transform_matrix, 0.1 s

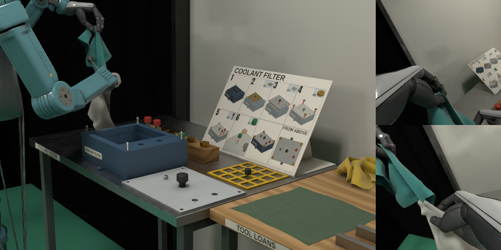R 487 51 189, -7 94 -33, 100 8 1, 0, tips 22 44 122, 22 60 125, 5 58 124. L 503 78 384, 33 -41 -85, -89 17 -42, 0, tips 10 -39 124, 24 -46 122, 5 -53 124. Base. Camera -447 -1663 511, 60 76 -24, 79 -62 0
right matrix: -0.036 0.997 -0.068 0.487 0.328 0.076 0.942 0.051 0.944 0.012 -0.330 0.189; gripper: 0.000; thumb: 0.022 0.044 0.122; index: 0.022 0.060 0.125; middle: 0.005 0.058 0.124
left matrix: -0.321 -0.889 0.327 0.503 -0.896 0.173 -0.409 0.078 0.307 -0.425 -0.852 0.384; gripper: 0.000; thumb: 0.010 -0.039 0.124; index: 0.024 -0.046 0.122; middle: 0.005 -0.053 0.124
base: 0.000 0.000 0.000

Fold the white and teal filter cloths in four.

right matrix: -0.029 0.997 -0.072 0.485 0.340 0.078 0.937 0.051 0.940 0.002 -0.341 0.181; thumb: 0.018 0.062 0.114; index: 0.020 0.043 0.118; middle: 0.005 0.053 0.122
left matrix: -0.321 -0.889 0.328 0.503 -0.896 0.173 -0.410 0.080 0.308 -0.425 -0.851 0.394; thumb: 0.018 -0.068 0.111; index: 0.020 -0.037 0.117; middle: 0.005 -0.046 0.121
